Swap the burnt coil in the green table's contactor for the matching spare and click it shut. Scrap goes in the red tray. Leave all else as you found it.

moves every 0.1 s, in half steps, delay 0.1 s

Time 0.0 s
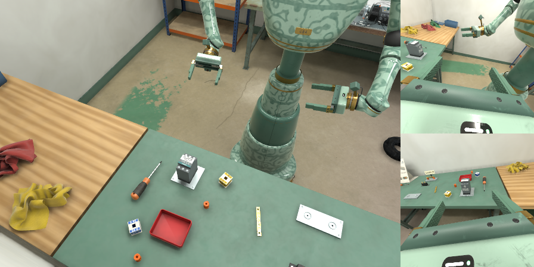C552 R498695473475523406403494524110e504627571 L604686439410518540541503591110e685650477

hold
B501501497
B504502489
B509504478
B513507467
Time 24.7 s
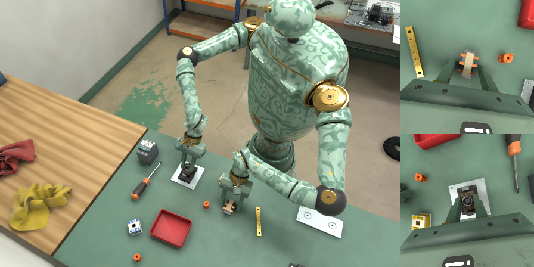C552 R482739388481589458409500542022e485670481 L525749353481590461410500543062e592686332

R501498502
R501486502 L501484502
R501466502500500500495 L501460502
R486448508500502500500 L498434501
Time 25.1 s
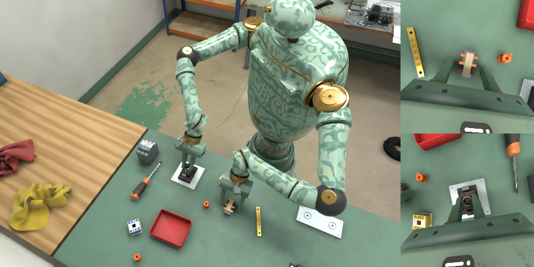C552 R482737388481589458409500542022e484670481 L526747353481590461410500543062e592686332

R459438522500506500500 L495414504
R432438533498508501500 L476418518
R416446542498508501500 L449440542
R408456548500508500500 L428464558497498500500
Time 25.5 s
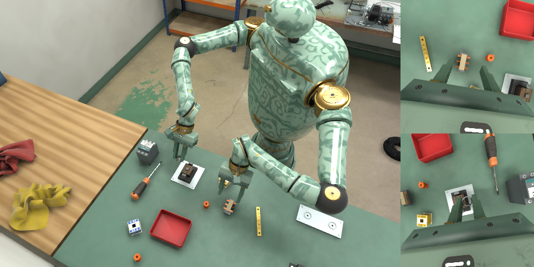C552 R472725393478588458411500546022e482663486 L522731356481590461410500543062e590679330

R405460548500508500500 L420478564
R405464548500506500500 L420488567
R404466549500506503500 L421492568
R404470549500506503500 L421496568
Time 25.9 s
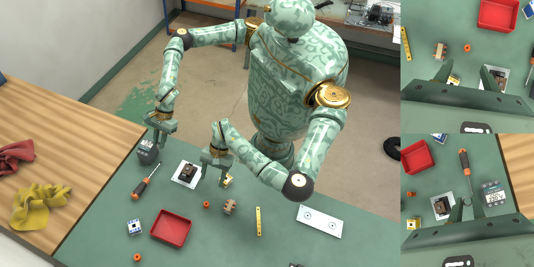C552 R452716404476588459414500550022e479659496 L505727369482590459409501542062e568677338

R404476546498508501500 L419500568500500503500
R418490541498508501500 L420508567
R442510530498508501500 L423520564
R466514518501506502500 L442542550
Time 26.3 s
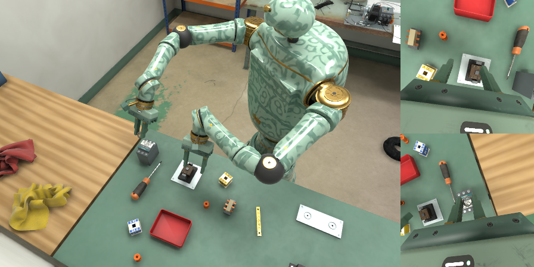C552 R432714414474588460417500555022e478660501 L486729385482589459409501541062e547678356

R486508508 L472566526
L493570508500500503500
L502558499
L503534500
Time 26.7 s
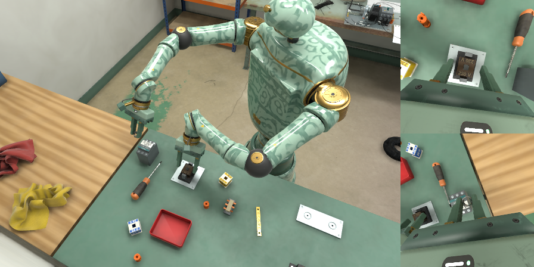C552 R430715414473588461418499557022e478660501 L482741388482589459409500541062e545685362

L503516500
hold
hold
L500498500
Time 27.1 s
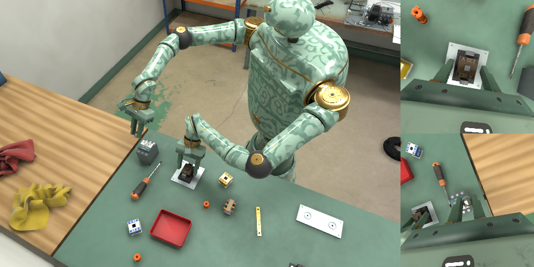C552 R430715415473588461418499557022e478660501 L482744388481589459409500541062e546687363

hold
hold
L503498500500502500460
L503498500500502500460
L502500499500500500460
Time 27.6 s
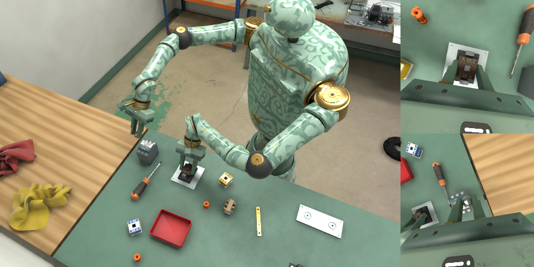C552 R430715414473588461417499556022e478660501 L483744388481589459409500542039e546687362

L500500500500500500490
L500500500500500500490
L502496499498500501490
L502478499
L500456500
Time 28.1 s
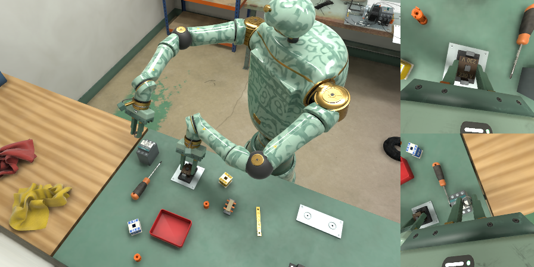C552 R430715415473588461417499557022e478660501 L483743388481589458409500542039e546687362

L500442500
L499440493499502498500
L493446462499506498500e512478476
L485456425500510500500
